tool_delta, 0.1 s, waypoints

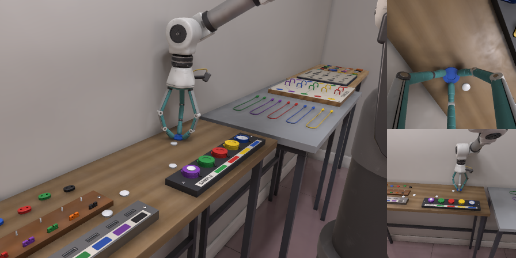R -24 361 900, 0 100 0, -7 0 -100, 27, tips 0 -20 198, 17 11 198, -17 9 198. Base. Camera 374, 2 35 93, 100 -6 0

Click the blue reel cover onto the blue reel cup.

R501500499501499500485t500510497i487492496m512494496 B500499500
